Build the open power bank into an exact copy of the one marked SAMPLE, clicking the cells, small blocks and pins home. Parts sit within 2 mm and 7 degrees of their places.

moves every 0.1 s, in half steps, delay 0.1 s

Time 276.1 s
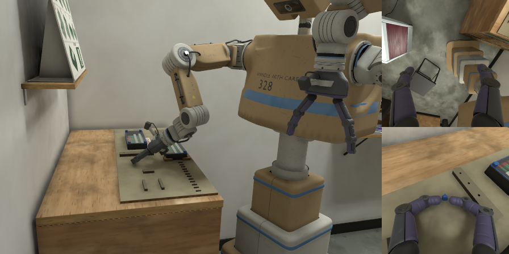C514 R451599513424562520525500597011t500486630i500513630e489509513 L572544413500600500442500581126t500575646i500426647e618461387

Rt500503500i500495500
Rt500503500i500495500
Rt500500499i500497498
Rt500503497i500493495
Rt500506495i500489492
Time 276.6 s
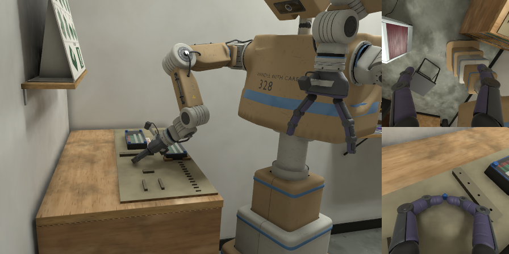C514 R451599513424562520525500597006t500488631i500510632e489509513 L572544413500600500442500581126t500575646i500426647e618461387

Rt500508495i500489493
R501494502t500509495i500488493
R501486502
R501476502499500498500
R501466502495500488500
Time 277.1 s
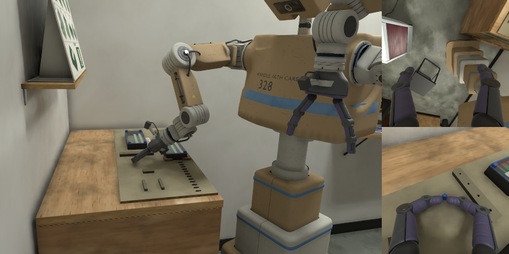C514 R451598513424562520525500597006t500487630i500510631e489508513 L572544413500600500442500581126t500575646i500426647e618461387

R509460505494500477500
R519460508492500466500
R531464509489500459500
R541470510487500454500
R545480512487500454500e468466605
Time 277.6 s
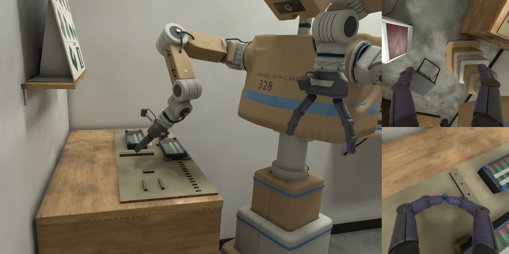C514 R455589514440579516525500597006t500487630i500510631e481491527 L572544413500600500442500581126t500575646i500426647e618461387

R547488510487500452500e472490606
R549492511487500452500e478502600
R548494513489500455500e483514589
R548496513489502453500e487524582
R548498513487502452500
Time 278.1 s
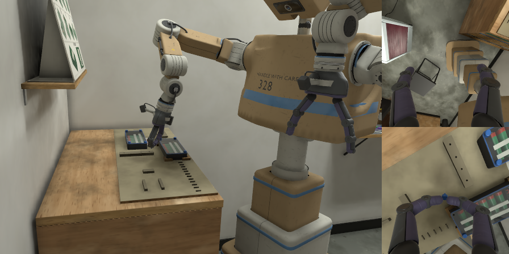C514 R469587516477597505525500597006t500487630i500510631e475487554 L572544414500600500442500581126t500575646i500426647e618461387

R545500512488500457500
R541502510489500459500
R531504507493500469500
R522506505494500479500
R512506502496502486500
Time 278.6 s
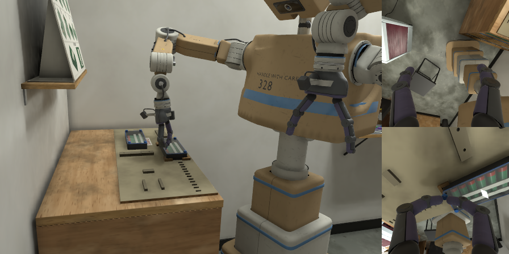C514 R480588518514599496525500597006t500487630i500510631e474492568 L572544414500600500442500581126t500575646i500426647e618461387

R506508502499502491500
R503508503
R501506502
R502502501
hold
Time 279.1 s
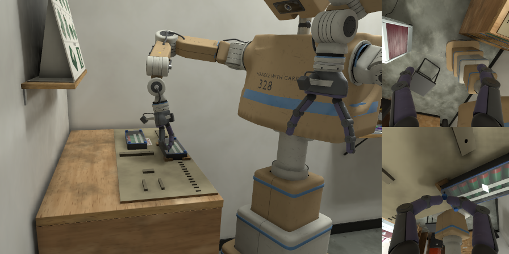C514 R482590518521598494526500597006t500487630i500510631e474494569 L572544414500600500442500581126t500575646i500426647e618460387

R502498501
hold
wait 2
R500498500500498500500
hold
R502500501
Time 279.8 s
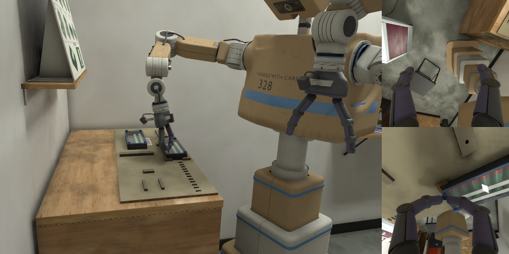C514 R482591518521598494525500597006t500487630i500510631e474495569 L572544414500600500442500581126t500575646i500426647e618460387

R504502501
R502502501
R502502501
hold
hold
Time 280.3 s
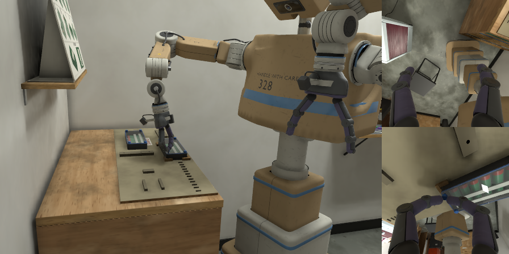C514 R482591518521598494525500597006t500487630i500510631e474495569 L572544414500600500442500581126t500575646i500426647e618460387

hold
R502502501t500510494i500485491
R502504501t500515490i500478485
R502504501t500516488i500476482
R502506501t500517488
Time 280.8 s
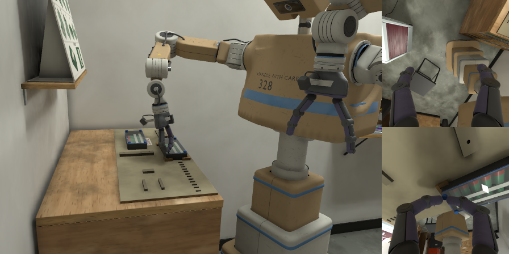C514 R482592518521598494525500597006t500487630i500510631e474495569 L572544414500600500442500581126t500575646i500426647e618460387

hold
hold
hold
R502508501
R502512501
R502514501
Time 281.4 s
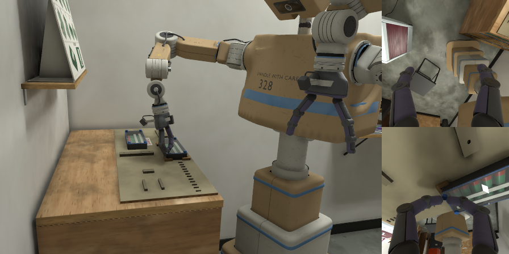C514 R482592518521598494525500597006t500488630i500510630e474496568 L572544414500600500442500581126t500575646i500426647e618460387

R501516502
R501512502
hold
hold
Rt500509495i500486492
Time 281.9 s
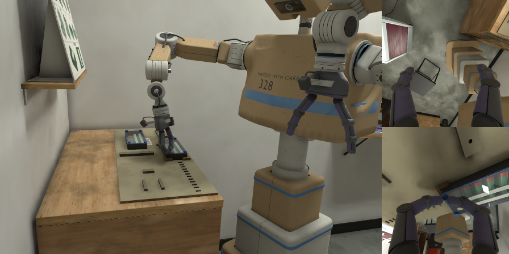C514 R482593518521598494525500597006t500488629i500511630e474497568 L572544413500600500442500581126t500575646i500426647e617461387

Rt500500501i500499500
Rt500498500i500501500
Rt500495501i500504501
Rt500495501
Rt500496501
Rt500499500i500504502
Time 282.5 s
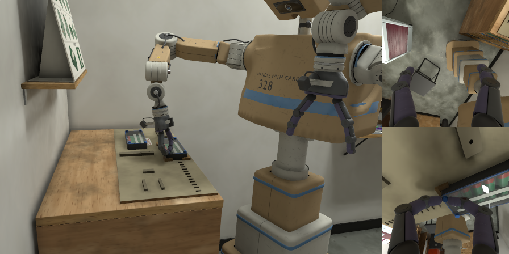C514 R482594518521598494525500597010t500484629i500512628e474497568 L572544413500600500442500581126t500575646i500426647e618461387

Ri500505503
R502496501i500505504
R502486501i500506504
R503468503t500490501i500519503
R505446504t500486501i500518500
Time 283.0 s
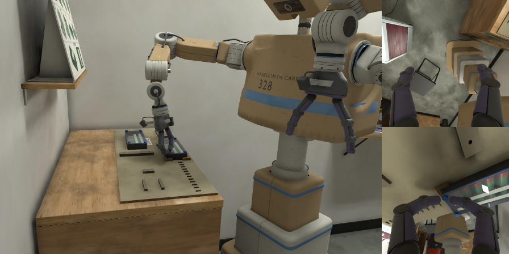C514 R482593518521598494525500597016t500483629i500516631e474496568 L572544414500600500442500581126t500575646i500426647e618460387

R507422511t500487501i500513499
R510402522i500505499e516448530
R518406543i500500499e522452551
R528434571
R533460583
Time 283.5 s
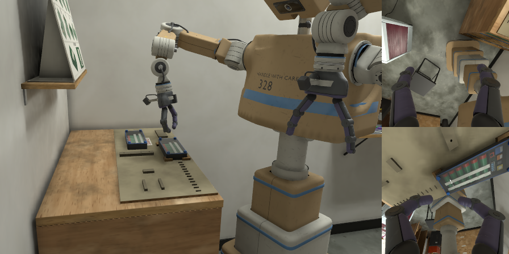C514 R484572525521598494525501597046t500469630i500531631e477486578 L572544413500600500442500581126t500575646i500426647e618460387

R529484576
R522496557
R517498541
R511498524
hold
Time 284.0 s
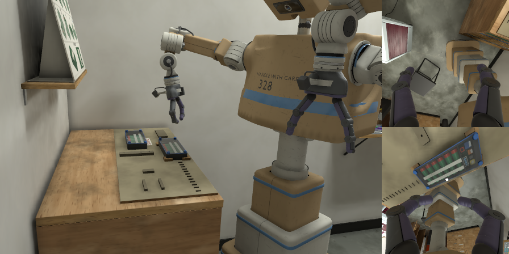C514 R490569541521598494525501597045t500469630i500531630e484489596 L572544414500600500442500581126t500575646i500426647e618461387

hold
hold
hold
hold
hold
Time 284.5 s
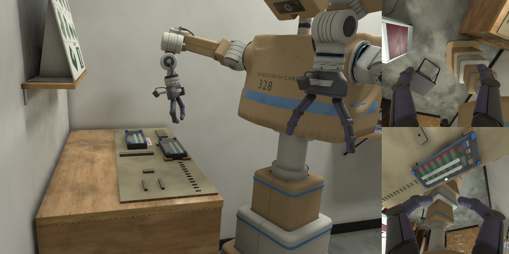C514 R490569542521598494525500597045t500469630i500531630e485489597 L572544414500600500442500581126t500575646i500426647e618461387

hold
hold
hold
hold
hold
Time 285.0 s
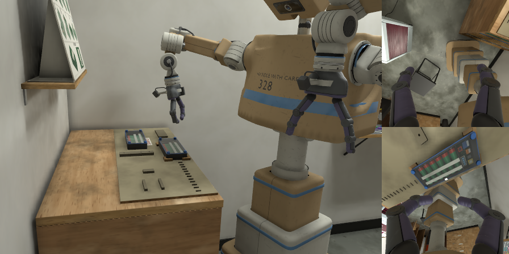C514 R490569542521598494525500597045t500469630i500531630e485489596 L572544414500600500442500581126t500575646i500426647e618461387

done
